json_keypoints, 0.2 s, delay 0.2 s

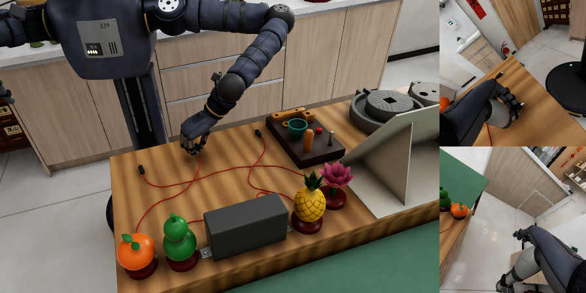R 558 -88 298, 0 0 -100, 100 0 0, 96, tips 15 -12 123, 21 106 124, 4 106 125, -13 107 122, -28 104 102. L 367 284 31, -9 -2 -100, -20 98 -1, 8, tips 15 -36 124, 20 -58 125, 3 -58 125, -13 -52 121, -27 -54 109. Base. Camera 1112 387 629, -78 -4 -63, 1 100 -7
{"right": {"points": [558.2, -87.8, 418.4, 500.2, -87.9, 298.5, 616.2, -87.9, 298.4], "thumb": [14.9, -12.0, 123.1], "index": [21.1, 105.6, 124.2], "middle": [3.9, 106.3, 125.3], "ring": [-12.5, 106.7, 121.6], "little": [-28.2, 104.4, 102.2]}, "left": {"points": [377.3, 287.0, 150.8, 364.0, 297.7, 31.2, 369.6, 270.7, 31.4], "thumb": [15.4, -35.6, 123.6], "index": [20.3, -58.5, 125.3], "middle": [3.3, -57.8, 125.2], "ring": [-12.9, -51.7, 121.1], "little": [-27.1, -54.3, 109.4]}, "base": [0.0, 0.0, 0.000]}

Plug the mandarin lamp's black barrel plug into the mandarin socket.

{"right": {"points": [558.0, -87.9, 418.5, 499.9, -87.9, 298.5, 615.9, -87.9, 298.5]}, "left": {"points": [408.4, 313.3, 177.1, 394.4, 313.5, 57.5, 408.1, 299.0, 57.6], "thumb": [16.4, -53.6, 116.6], "index": [19.9, -45.4, 120.4], "middle": [4.0, -51.4, 122.5], "ring": [-12.9, -51.6, 121.2], "little": [-27.0, -54.2, 109.4]}, "base": [-0.1, 0.0, 0.000]}
